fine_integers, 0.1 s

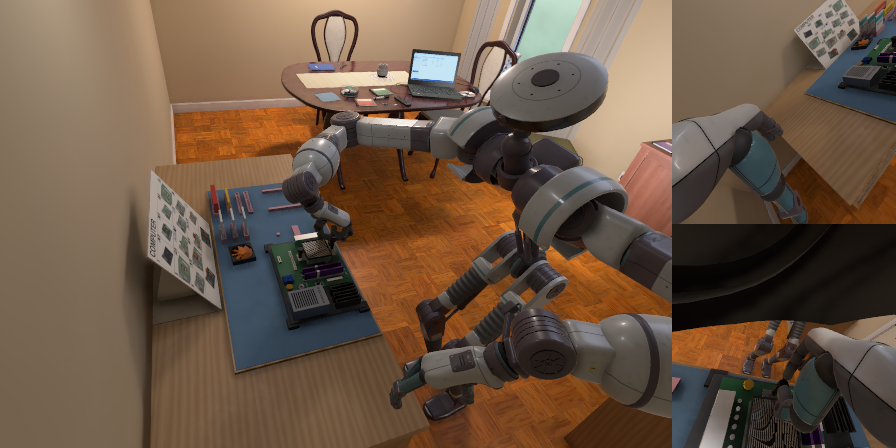R 540 -205 106, 0 0 -100, -94 34 0, 4, tips 25 39 133, 27 73 135, 9 56 78. L 558 415 237, -1 1 -100, -94 34 1, 119, tips 22 14 152, 30 -130 154, 6 -130 154. Base. Camera 918 674 949, -31 -72 -63, -94 33 9
54035,-20456,10580,18012,-25673,5,441,2473,3928,13324,2681,7267,13543,876,5551,7833,55754,41501,23662,18031,-25725,-145,11900,2153,1370,15189,2991,-12969,15357,581,-13019,15446,0,0,0

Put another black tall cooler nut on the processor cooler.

54028,-20478,10346,18007,-25703,20,0,2516,4609,13025,2803,6579,13170,874,5553,7824,55743,41526,23655,18053,-25711,-143,11900,2153,1370,15189,2991,-12969,15357,581,-13019,15447,4,11,4
